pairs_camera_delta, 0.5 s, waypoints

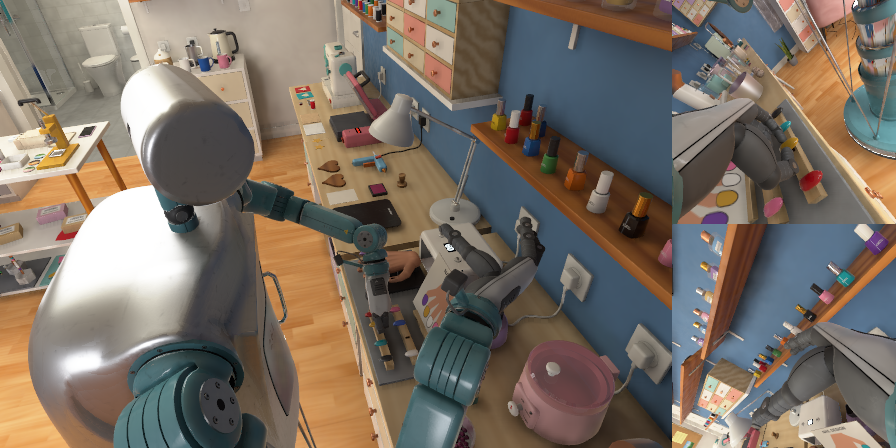R 218 7 604, -9 -69 72, 100 -5 7, 96, tips 15 -12 123, 21 106 124, 4 106 125. L 104 252 1039, 9 80 59, -18 -57 80, 3, tips 18 -33 106, 19 -58 108, 6 -45 65. Base. Camera 863, -9 -80 -59

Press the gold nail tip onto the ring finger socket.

R: position x=-1 y=+0 z=+0 rotation rx=-0.1 ry=+0.1 rz=+0.0 | L: position x=-11 y=-49 z=+5 rotation rx=+1.5 ry=+5.5 rz=-7.9 grip=-3 thumb thumb_x=+0 thumb_y=-2 thumb_z=-2 index index_x=+0 index_y=+3 index_z=-2 middle middle_x=+0 middle_y=+0 middle_z=+0 | base forward=-1 left=+0 turn_left=+0.0
